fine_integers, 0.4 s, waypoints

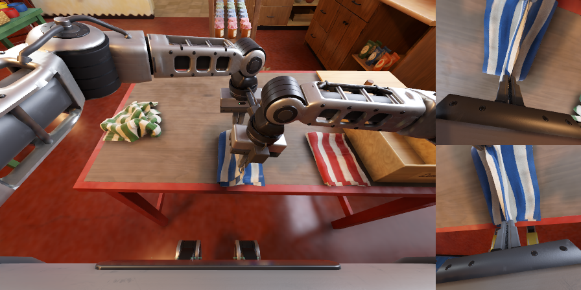R 325 -67 879, 0 18 -98, 2 -98 -18, 2. L 463 -61 878, 0 1 -100, -1 100 1, 4. Base. Head 0 54. Camera 113 0 1256, 58 0 -81, 0 -100 0
32521,-6700,87941,-29599,-242,-42,250,46264,-6060,87831,222,-31392,-147,385,0,0,0,4,9479

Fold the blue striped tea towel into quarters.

32534,-9941,85203,-29175,-234,-39,319,46258,-9281,85115,254,-31391,-332,382,14,-1,0,7,9464
